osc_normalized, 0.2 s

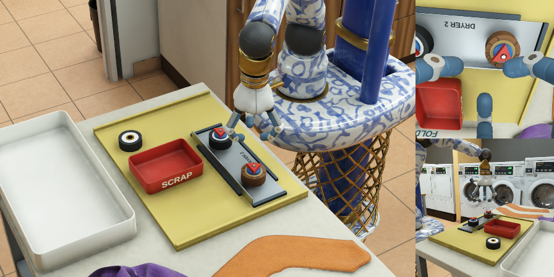R 419 250 128, -1 -2 -100, 49 87 -2, 43, tips 0 -32 135, 25 14 133, -25 14 133. Camera 1166 1216 1107, -42 -65 -63, -84 55 0

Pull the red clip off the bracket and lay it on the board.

[0.025, 0.120, -0.078, 0.008, 0.009, -0.071, 0.51, 0.000, 0.005, 0.015, -0.010, -0.003, -0.009, 0.010, -0.003, -0.009]
